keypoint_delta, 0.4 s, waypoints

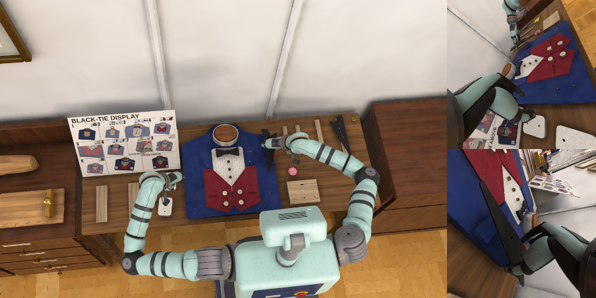R 261 1830 833, 0 91 42, -100 -2 4, 33, tips 13 7 104, 13 69 105, 6 38 53. L -128 1760 619, 0 100 0, -72 0 -69, 21, tips 13 -16 105, 13 -62 106, 6 -36 62. Base. Camera 2761, 3 91 40, 100 -3 0

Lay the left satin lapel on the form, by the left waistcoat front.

R443507477484499501514500500t501508500i500492500m500500501 L500500500496500497503500503t500500500i500500500m500500500 B500500500
